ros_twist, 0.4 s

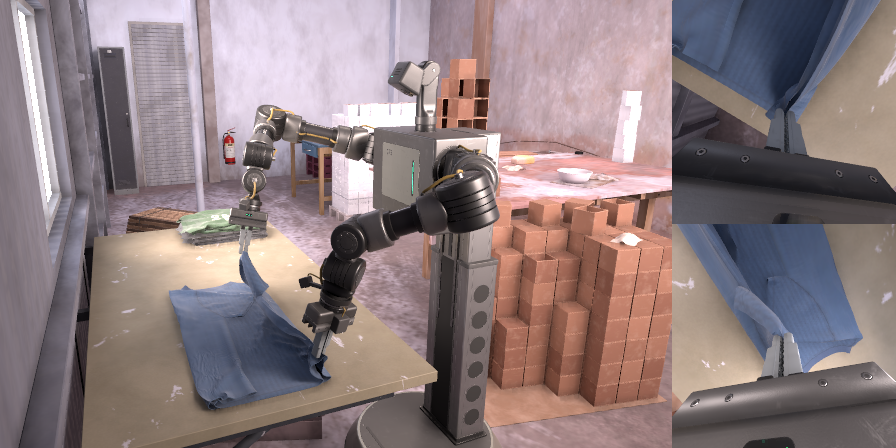R 585 -130 966, 25 20 -95, 95 -24 20, 3. L 538 366 877, 21 -19 -96, -94 -31 -15, 3. Base. Camera 915 1344 1467, -38 -88 -27, -92 39 0

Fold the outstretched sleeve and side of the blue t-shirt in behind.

right_twist: {linear: {x: 0.111, y: 0.002, z: -0.073}, angular: {x: 0.04, y: -0.09, z: -0.01}}
right_gripper: {position: 0.000}
left_twist: {linear: {x: 0.038, y: 0.002, z: -0.025}, angular: {x: -0.02, y: -0.09, z: 0.01}}
left_gripper: {position: 0.000}
cmd_vel: {linear: {x: 0.000, y: 0.000}, angular: {z: 0.000}}
